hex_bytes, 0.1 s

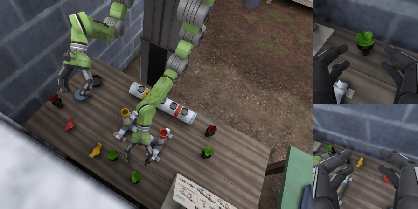R -276 622 397, -11 61 -78, -99 0 13, 50, tips 19 -33 147, 18 33 147, -18 33 147, -18 -33 147. L -18 899 188, -11 62 -78, -99 0 14, 66, tips 18 41 147, 18 -41 147, -18 -41 146, -18 41 147. Base. Camera 1825, 7 87 49, 100 -8 0

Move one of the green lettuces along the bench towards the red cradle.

8008008008008008009A48008008008008008008008008008008008008097FD8CD80A7837F8791800800800800800800800800800800800800800800800
